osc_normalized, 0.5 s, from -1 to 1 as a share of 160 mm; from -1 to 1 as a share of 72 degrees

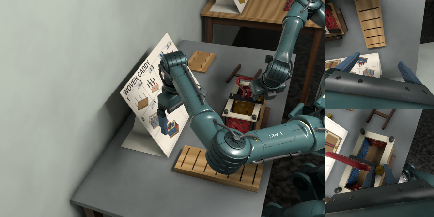R 343 40 126, 41 -31 -86, -59 -81 1, 25. L 418 398 214, 0 0 -100, 0 100 0, 110. Base. Camera -171 993 954, 57 -52 -63, -72 -69 -8

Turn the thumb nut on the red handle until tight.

[-0.002, 0.000, 0.002, 0.003, 0.002, -0.131, 0.59, 0.000, 0.000, 0.000, 0.000, 0.000, 0.000, -1.00, 0.000, 0.000, 0.000]
